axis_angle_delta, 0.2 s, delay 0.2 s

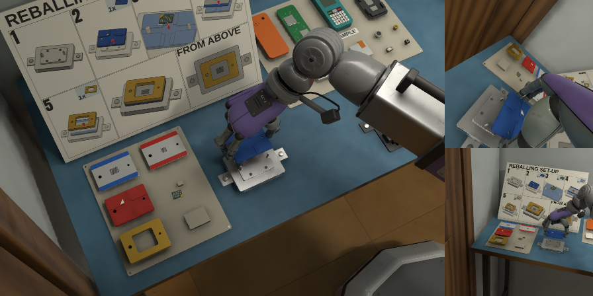R 621 256 57, 1 -1 -100, 25 97 0, 71, tips 15 3 122, 24 89 122, 6 89 123, -8 29 64, -17 31 57. Base. Camera 360 587 931, 29 -30 -91, -65 -76 4

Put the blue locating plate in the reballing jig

position: -0.6 0.1 -0.2; rotation: -0.62 -0.46 -0.64 0.4; gripper: 5.6; thumb: 0.1 1.8 -0.1; index: -0.1 -1.0 0.1; middle: 0.0 -0.7 -0.1; ring: 0.0 0.0 -0.2; little: 0.0 0.0 0.1
base: 0.0 0.0 0.0
